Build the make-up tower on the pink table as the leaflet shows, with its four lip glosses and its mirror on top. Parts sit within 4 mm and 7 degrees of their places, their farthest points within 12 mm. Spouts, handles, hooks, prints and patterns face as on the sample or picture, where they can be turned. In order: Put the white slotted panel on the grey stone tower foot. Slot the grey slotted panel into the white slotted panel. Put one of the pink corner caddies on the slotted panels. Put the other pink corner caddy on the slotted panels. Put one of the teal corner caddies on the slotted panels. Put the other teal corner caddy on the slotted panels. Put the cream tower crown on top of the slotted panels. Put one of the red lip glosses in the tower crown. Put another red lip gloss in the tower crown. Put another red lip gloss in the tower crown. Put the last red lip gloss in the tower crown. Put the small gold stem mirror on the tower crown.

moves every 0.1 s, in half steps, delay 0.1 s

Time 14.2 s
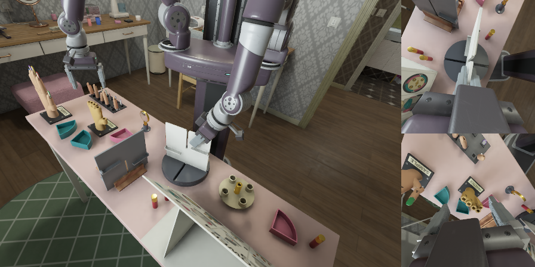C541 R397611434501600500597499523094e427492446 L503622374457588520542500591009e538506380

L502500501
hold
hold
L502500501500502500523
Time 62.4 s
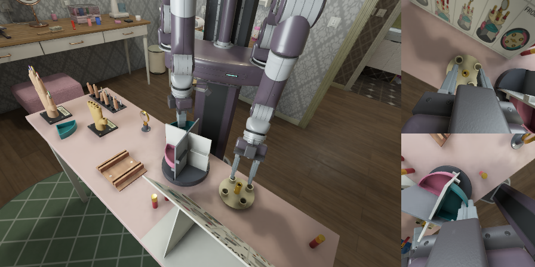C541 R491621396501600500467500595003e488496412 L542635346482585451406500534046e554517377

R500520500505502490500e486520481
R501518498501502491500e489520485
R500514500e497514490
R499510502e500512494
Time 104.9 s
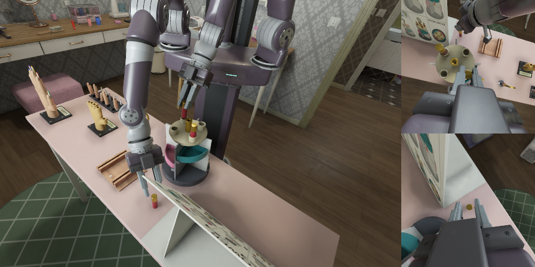C541 R476636332526584453412501452031e468533403 L493594385469584456418500557017e534482423

L501512504
L501516504
L501518504
L503518503
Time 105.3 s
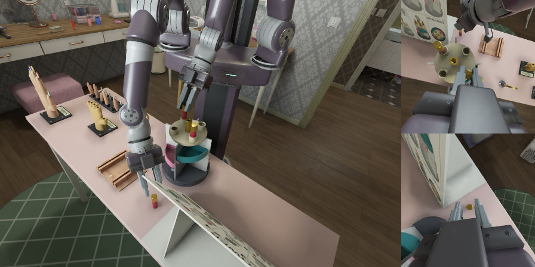C541 R476636332526584453412501452031e468533403 L493597386469584456418500557017e532484422

hold
hold
L501500502
hold
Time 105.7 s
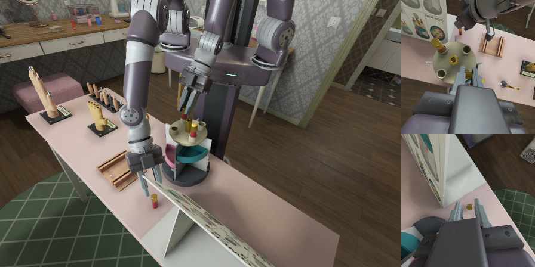C541 R476636332526584453412501452031e468533403 L493599386469584455418500557017e531486422

hold
L501500502500500500521
hold
hold
hold
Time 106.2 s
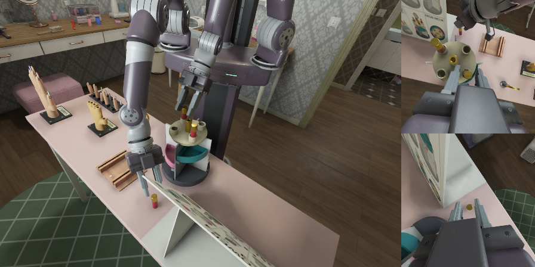C541 R476636332526584453412501452031e468533403 L493600386469584455418500557038e530486422

L503498501
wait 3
R501512502 L501478502
R501528502 L504458499500498500500
R501538502 L521444487500488500500
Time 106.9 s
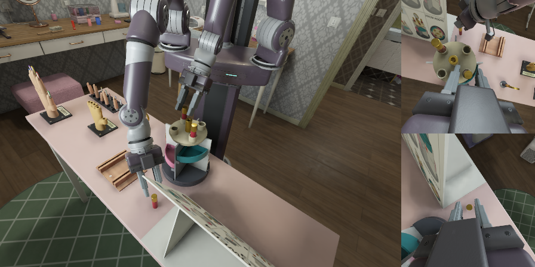C541 R476637332526584453412501452031e468534403 L493598386469584455418500557038e531485422

R501538502 L540444473502478499500
R501534502 L560468458502472499500
R501528502 L576494447501470498500
R502518501 L582510441501470498500
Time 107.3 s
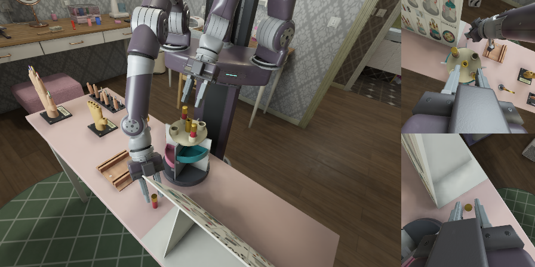C541 R476645332526584453412501452031e468542402 L500588380475584453411499546038e540477423

R502510501500500500469 L581520444499472498500
L573524450499476498500
L561524460500480500500
L544518472500484500500
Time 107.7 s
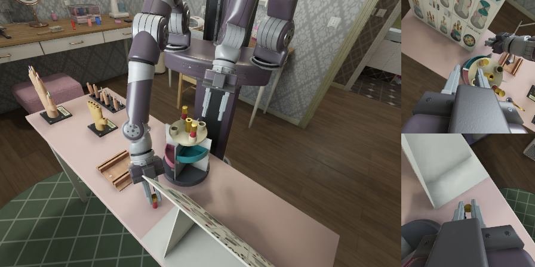C541 R476648332526584453412501452017e468545402 L518592367486585450403499526038e544480414

L530512482499488498500
L517506493
hold
hold
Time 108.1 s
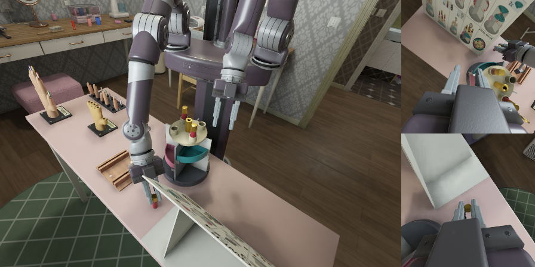C541 R476648332526584453412501452017e468545402 L523595363490585449402500519038e545481412

hold
R501476502 L516506491500494500500
R501450504 L533516479500488500500
R505426517500502500500 L549524468501484502500
R510412532 L557528461502480501500
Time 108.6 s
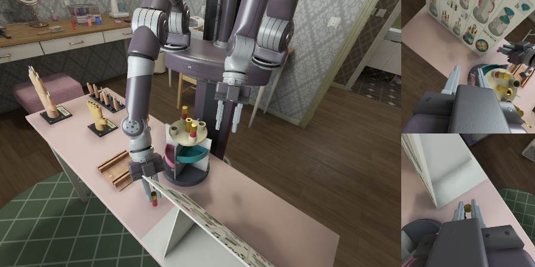C541 R476643333526584453412501452017e468540403 L526597361492585449401500515038e545482410

R515404543500502500500 L566532457502476499500
R518402551 L568534456499476498500
R518400553502502499500 L561532460500478500500
R518402553e512402546 L553526467500482500500e511518476
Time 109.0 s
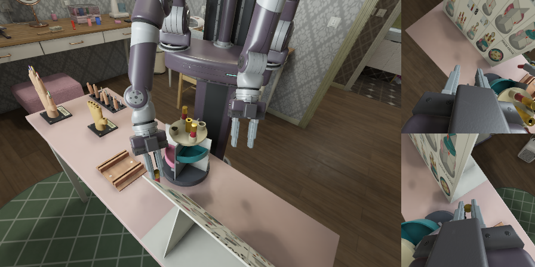C541 R478624340525584452411500454017e470522412 L539604352500586449400499499038e549488400

R519402555 L540518475500486500500
R518404559502502499500 L528514483500490500500
R521410569 L518508490499494498500
R525422574 L511502495499496498500
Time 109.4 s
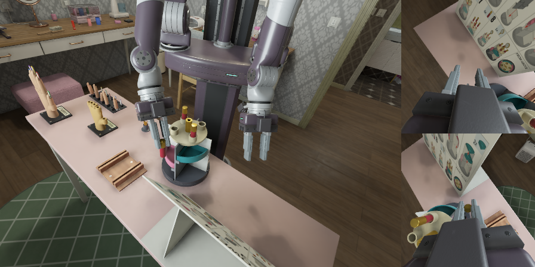C541 R482601353524584451410500456017e474497429 L548609345505587450401499488038e553493394

R525442574502500499500e513436563 Le501502497
R522462571502502499500
R516488554
R511508536 Le498500492
